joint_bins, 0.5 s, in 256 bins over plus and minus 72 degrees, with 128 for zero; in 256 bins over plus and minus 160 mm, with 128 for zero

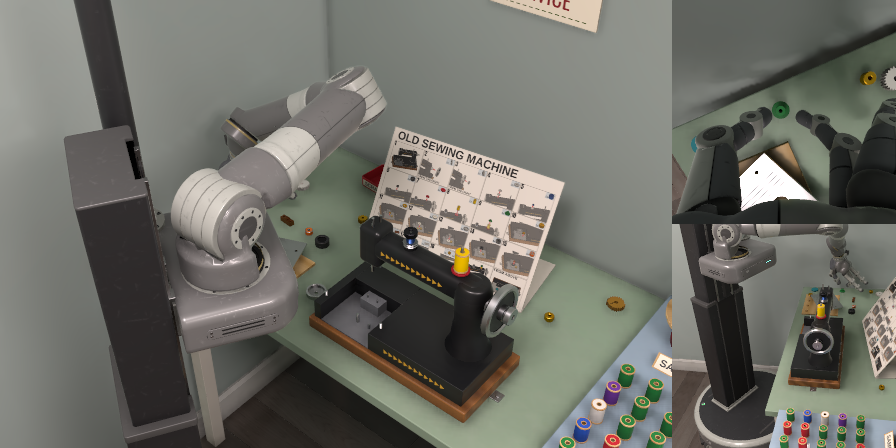R joints -33 84 58 94 -113 48 117, 204 630 60, -3 34 -94, 100 7 -1, 32, tips 0 -29 176, 30 123 159, 0 27 178, -30 125 157. Torso joints 864. Base. Camera -83 -1069 1321, 24 75 -62, 95 -32 -2

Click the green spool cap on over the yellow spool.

127 129 128 127 128 128 127 54 128 128 128 128 128 128 128 128 128 128 128 128 128 128 128 128
